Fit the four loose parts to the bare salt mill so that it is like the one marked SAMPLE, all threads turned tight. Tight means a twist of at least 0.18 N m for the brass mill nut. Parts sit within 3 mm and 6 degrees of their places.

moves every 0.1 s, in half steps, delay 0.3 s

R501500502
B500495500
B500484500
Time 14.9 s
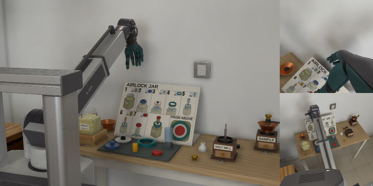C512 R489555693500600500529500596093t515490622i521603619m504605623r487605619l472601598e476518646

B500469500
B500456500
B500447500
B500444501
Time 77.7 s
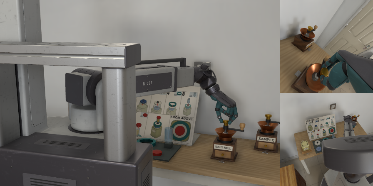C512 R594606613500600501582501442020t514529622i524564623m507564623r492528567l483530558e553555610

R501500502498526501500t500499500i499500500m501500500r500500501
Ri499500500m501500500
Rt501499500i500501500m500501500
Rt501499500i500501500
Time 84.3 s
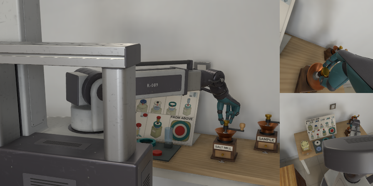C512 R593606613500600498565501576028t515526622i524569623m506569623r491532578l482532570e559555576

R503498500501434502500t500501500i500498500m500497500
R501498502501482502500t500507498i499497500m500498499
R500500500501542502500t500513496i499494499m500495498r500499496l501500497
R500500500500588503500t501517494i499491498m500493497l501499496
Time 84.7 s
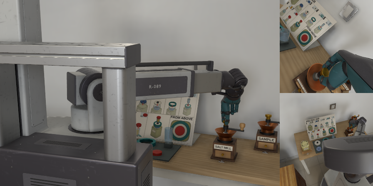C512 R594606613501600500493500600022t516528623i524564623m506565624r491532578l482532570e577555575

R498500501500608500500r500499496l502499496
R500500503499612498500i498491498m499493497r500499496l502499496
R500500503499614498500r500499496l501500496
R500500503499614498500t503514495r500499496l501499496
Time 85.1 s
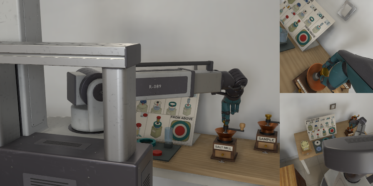C512 R594606613499600500531501595020t514530622i525564623m507565623r491531575l483531566e564555574

R500500503498614497500r500499496l501499496
R501498502498614497500t503514495i498490498r500499496l500500497
R501498502498612497500
R501498502496612498500r500499496l500501499
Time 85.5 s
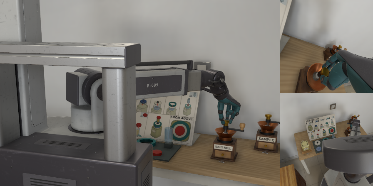C512 R593606613498600500591501541020t514530622i524565623m506565623r492530571l484530561e549555585

R501498502497614500500
R501498502497614500500r500500496l500501499
R501498502497614500500
R500498503497606502500t502512497i499494499m500496499r500500498
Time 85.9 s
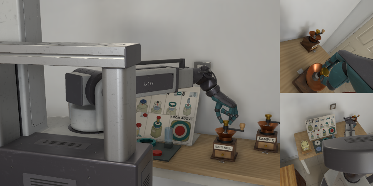C512 R594606613500600501592501460020t515529622i524564623m506564623r492529568l483531558e550556605

R498498501497566502500t501504499i500498500m500499500r500500501l500500501
Rt500499500i500501500m500501500
R498498501498504501500
Rt500499500i499501500
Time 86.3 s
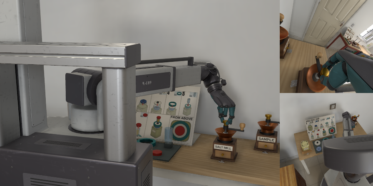C512 R594606613500600501538500407020t514529622i524564623m506565623r492529566l483531557e562556620

Ri500501500m500501500
Rt500497500i500503500m500503500
Ri500503500
Rt500498500
Rt500501500i500502500r500500503l500500505
Rr500502505l500500508
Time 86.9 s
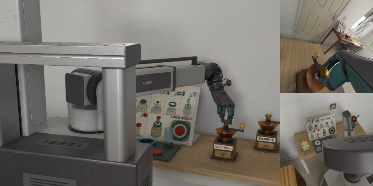C512 R594606613500600500534500406027t514526622i524567624m506567623r492529567l483531558e563556620

Rr500501506
Rr500502505l500500503
Rl500500502
Ri500499499r499501503l500501502
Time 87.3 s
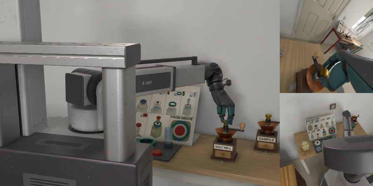C512 R594606613500600500534500406029t515526622i524570624m506569623r492530571l483531563e563556620

R501500502500492500500r499501503l500501506
R501502502500454500500m501501500
R500502500500412500500r500500501l500501502
R499500498500392500500l500501502
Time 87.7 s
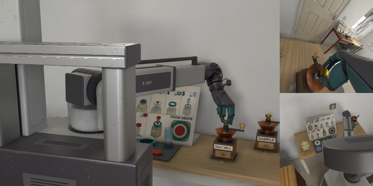C512 R594606613500600500536500407028t515526622i524569623m506569623r491531577l483532567e563556620

R500498500500388500500
R498498501502386499500
R498500501502386499500l500500501
R500500500502388499500
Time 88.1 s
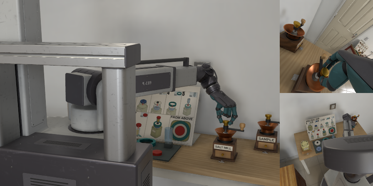C512 R594606613499600499588500453028t515526622i524569623m507569623r491532579l482532570e550556606

R500498500503388500500
R502498499503386500500
R503498500504386499500
R503498500504386499500
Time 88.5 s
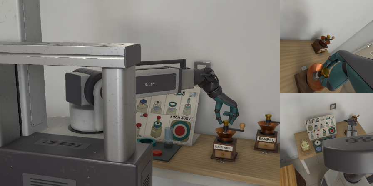C512 R593606613499600498594502534028t515526622i524569623m507569623r491531579l482532570e549555586

R503498500503388500500t500502500i500501500m500498500
R501500502504388502500t500506500i500498500m500495500
R502500503502394503500
R504498502502432503500t500501500m500498500
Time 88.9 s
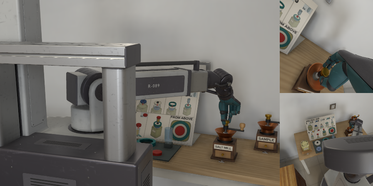C512 R593606613501600498538501592028t515526622i524569623m507569623r491531579l482532570e564555575

R501498502501482502500i500498500m500501499
R498500501501542502500i500498501m500501500
R500502503500588500500t500501499i500497500
R498500501500608500500i500496500
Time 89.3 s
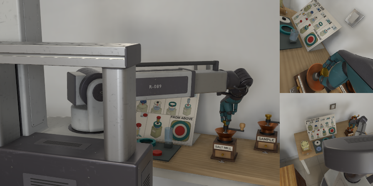C512 R594606613500600500491500600025t515527623i524567623m507567623r491531579l482532570e577555575

R498500501499612498500t501504499i499498500m499499500
R501500502499614498500t501510497i499496499m499496498r500499497l501500499
R501498502499612498500t501515496i498492498m499492497r500499496l501499496
R501498502498612497500t502516495i498490498m500492497r500499496l502499496
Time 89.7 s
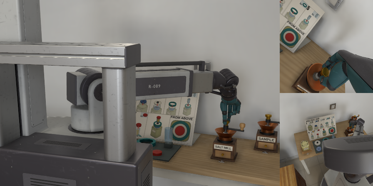C512 R593606613499600499559501581024t515528622i525566623m507568623r491531579l482532570e559555576

R501498502498614497500m500493498r500499496l502499496
R501498502498614497500r500499496l502500496
R501498502498614497500t501514496r500499496l501499496
R503498500496614498500r500499496l501499496
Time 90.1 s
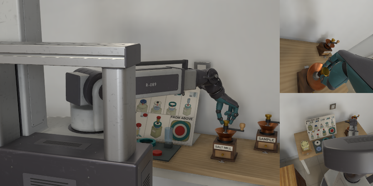C512 R593607613498600500599502511020t515531622i524565623m506566622r491530575l483531566e548555590

R503498500497614500500t501514495m500494498r500499496l500499497
R503498500497612500500t501515495r500499496l500500498
R500498500496604501500t501512496i499493498m500496498
R500498500497568502500t500504499i500498500m500499500r500500501l500500501
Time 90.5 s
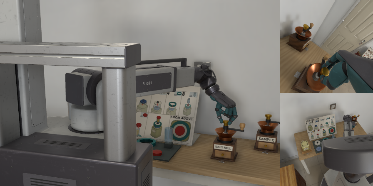C512 R594606613500600501575501434020t515530622i524565623m506565623r492529571l484530560e553556610

R500498500498526501500t500499500i500501500m500501500
hold
R500500500t501500500i499501500m500501500
Rt501500500i500501500m500501500
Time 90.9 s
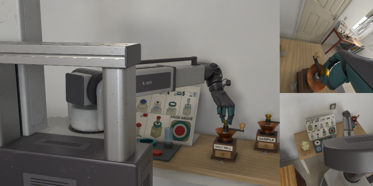C512 R594606613500600500533500406023t514529622i525565623m506566623r492529570l483530560e563556620

Rt500498500i500504500m500503500
Rt500497500i500503500m500502500
Rm500501500
Rt500499500i500501500r500501502l500500503
R501500502500492500500t500501500r500501503l500501505
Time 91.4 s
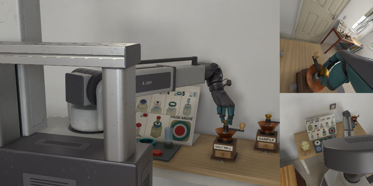C512 R594606613500600500533500406028t515526622i524569624m506569623r492529571l483530560e563556620

R501500502500454500500i500500499r500501503
R498500501500412500500r500501503l499502505
R497500500500392500500r500501503l499502504
R500500500500388500500l499501504
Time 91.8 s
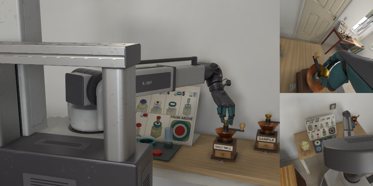C512 R594606613500600500546500411029t515525622i524570623m506569623r492530574l483530564e560556618

R500500500502386499500r500501502
R498498501502386499500l500501502
R500498500502386499500i500499500l500501502
R500498500502386499500
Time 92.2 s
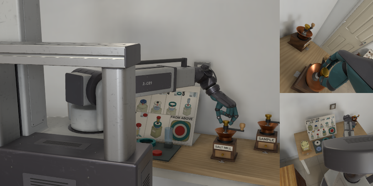C512 R594607613499600499596501473029t515526622i524570623m506569623r492531577l482532569e548556600

R502500499504388499500
R503498500504388499500
R503498500503388500500
R503498500503386500500t500503499i500501500m500499500
